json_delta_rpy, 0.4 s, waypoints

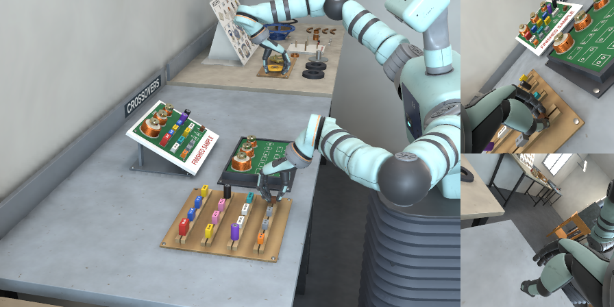R 471 -469 994, 0 0 -100, -100 0 0, 39, tips 12 13 105, 18 65 105, 3 65 105. L 488 202 881, 0 1 -100, -99 17 0, 9, tips 13 -28 105, 20 -50 106, 6 -49 106. Base. Camera 540 1414 1538, 4 -91 -41, -100 -5 1

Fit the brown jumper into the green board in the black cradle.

{"right": {"position": {"x": -0.2, "y": 0.2, "z": 0.2}, "thumb": {"thumb_x": 0.2, "thumb_y": 0.1, "thumb_z": 0.0}, "index": {"index_x": 0.0, "index_y": 0.1, "index_z": 0.0}, "middle": {"middle_x": -0.5, "middle_y": 0.5, "middle_z": 0.0}}, "left": {"position": {"x": -0.6, "y": 0.2, "z": 16.3}, "grip": 0.00, "thumb": {"thumb_x": 0.0, "thumb_y": -9.0, "thumb_z": -3.0}, "index": {"index_x": -1.0, "index_y": 4.0, "index_z": -1.9}, "middle": {"middle_x": 0.0, "middle_y": 4.0, "middle_z": -2.0}}, "base": {"forward": 0.0, "left": -0.1, "turn_left": 0.0}}
